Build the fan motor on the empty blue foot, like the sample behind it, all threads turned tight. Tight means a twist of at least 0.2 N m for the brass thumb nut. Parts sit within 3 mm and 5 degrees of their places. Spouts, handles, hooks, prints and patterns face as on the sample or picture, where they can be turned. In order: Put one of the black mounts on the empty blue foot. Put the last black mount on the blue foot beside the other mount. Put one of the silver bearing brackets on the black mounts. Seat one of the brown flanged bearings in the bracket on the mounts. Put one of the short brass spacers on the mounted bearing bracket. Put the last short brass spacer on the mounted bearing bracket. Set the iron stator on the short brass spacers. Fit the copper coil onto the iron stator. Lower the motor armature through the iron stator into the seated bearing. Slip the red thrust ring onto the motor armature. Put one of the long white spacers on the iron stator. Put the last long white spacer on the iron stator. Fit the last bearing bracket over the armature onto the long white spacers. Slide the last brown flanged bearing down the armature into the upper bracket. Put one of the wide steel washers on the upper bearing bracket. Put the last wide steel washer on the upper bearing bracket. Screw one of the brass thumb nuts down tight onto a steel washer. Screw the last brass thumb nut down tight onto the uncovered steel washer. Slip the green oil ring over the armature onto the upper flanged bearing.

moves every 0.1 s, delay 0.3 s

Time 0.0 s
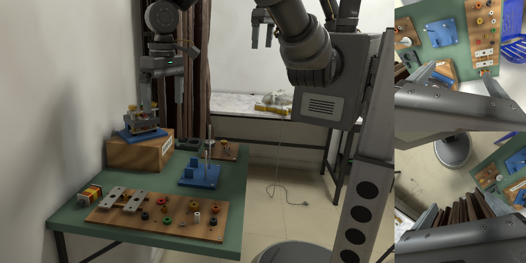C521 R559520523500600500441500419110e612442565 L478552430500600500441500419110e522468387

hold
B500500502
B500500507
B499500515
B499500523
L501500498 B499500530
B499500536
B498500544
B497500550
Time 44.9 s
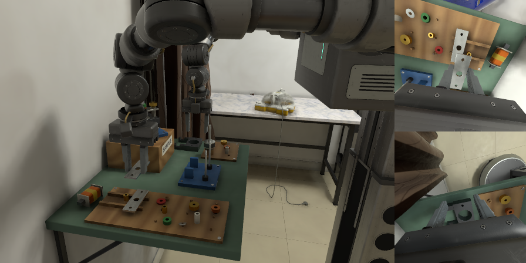C521 R500601516500600500598500480061e520497562 L463590414499600500402499520031e492494366

L551486529e500483522
L551486530e501480528
L549487529
L545490526
L538493522
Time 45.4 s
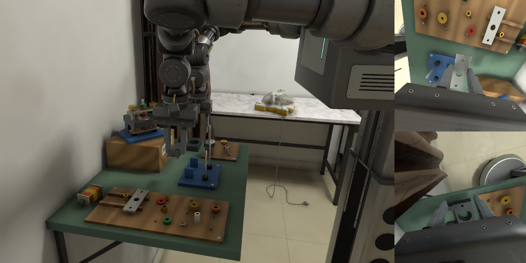C521 R500601516500600500598500480061e520496561 L485583426499600500402499520031e491489371

L528496515
L518498510
L508499504
hold
L500500500
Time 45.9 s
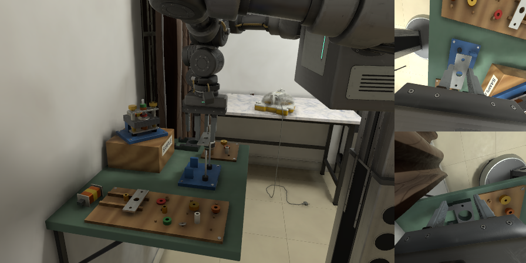C521 R500601516500600500598500480061e520496561 L506578438500600500402500520031e492485385

hold
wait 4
L500504500
L500509500
L500512500500499500500
L500511500
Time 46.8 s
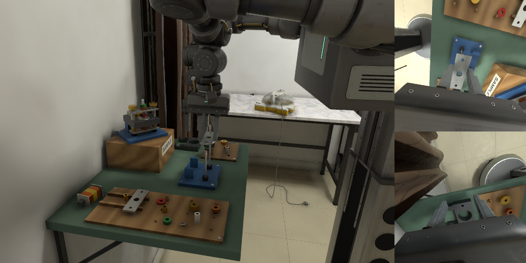C521 R500601516500600500598500480061e520496561 L508578439500600500402500520031e492485386

L500509500
L501507500
L500504500
hold
hold
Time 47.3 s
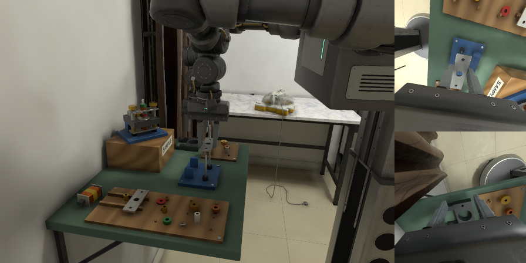C521 R500601516500600500598500480061e520496562 L508583439500600500402500519031e492489387

hold
L500506499
L500514499
L500526500e499517504
L501534500
L500537500
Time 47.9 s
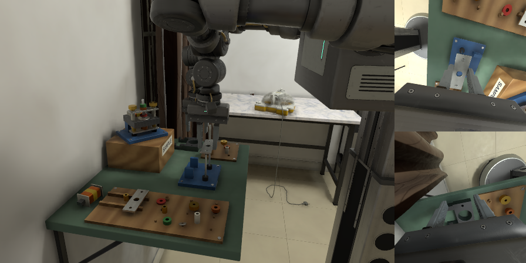C521 R500601516500600500598500480061e520496562 L508586439500600500402500519031e492490387

L500534500
L500524500
L500515500
L500506500
hold
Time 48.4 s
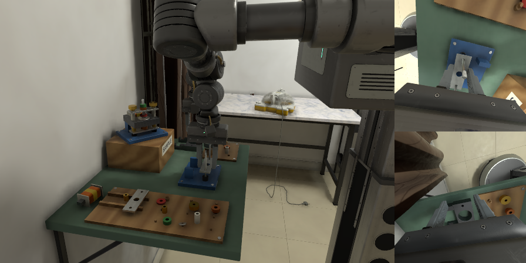C521 R500601516500600500598500480061e520496561 L508602439500600500402500519031e491502389

hold
L500500500500500500510
L500500500500500500506
hold
hold
hold
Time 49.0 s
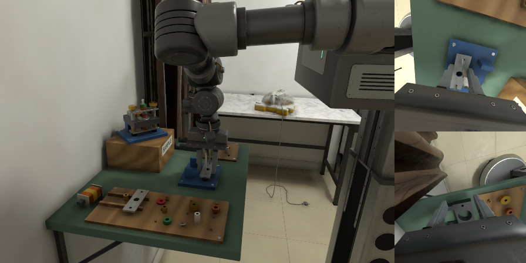C521 R500601516500600500598500480061e520496561 L508604439500600500402500519031e492505389

hold
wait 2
L501492500
L501483500
L500468500
L500456500
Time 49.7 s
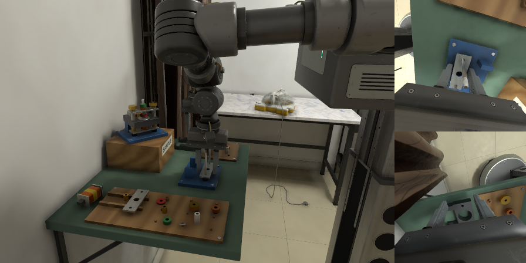C521 R500601516500600500598500480061e520496561 L508604439500600500402500519037e492505389

L500448500e501456496
L501449499
L501462492
L501477484500501500494
L503499470
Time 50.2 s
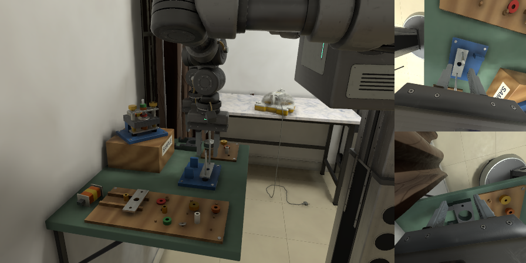C521 R500601516500600500598500480061e520496561 L508588439500600500402500519037e491493387

L504515458500502500500
L505527450500502499500
L505530448500502499500
L505532447500502500500e504523450
L505532448500502500500
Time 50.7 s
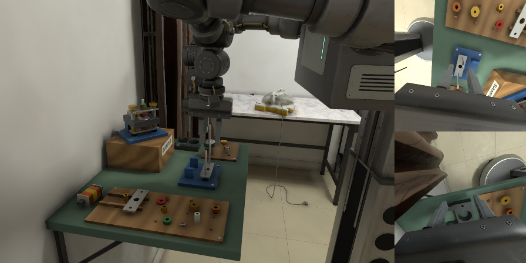C521 R500601516500600500598500480061e520496562 L509580429499600500402499521031e492486377

L505529453500502500500
L505525460
L503517471499501500500
L502510482
L501505492
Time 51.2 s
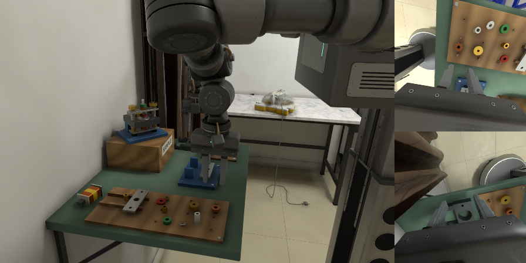C521 R500601516500600500598500480061e520496561 L511595404500600501403500524031e494498353

hold
hold
hold
hold
hold
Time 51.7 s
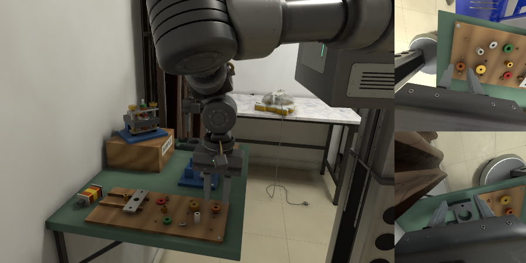C521 R500601516500600500598500480061e520496561 L512600395500600500403500525031e497502344

hold
L500503501
L499507500
L500512500
L500515500
L500513500
L500509500
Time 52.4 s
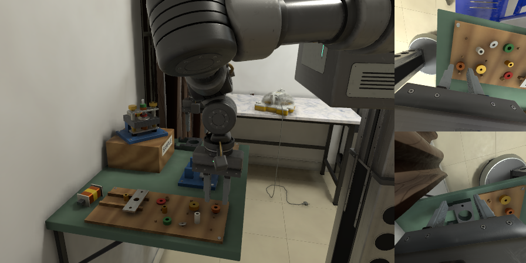C521 R500601516500600500598500480061e520496561 L512601396500600500403500525031e497503344

L500504500
hold
hold
L500500500501500500481
hold
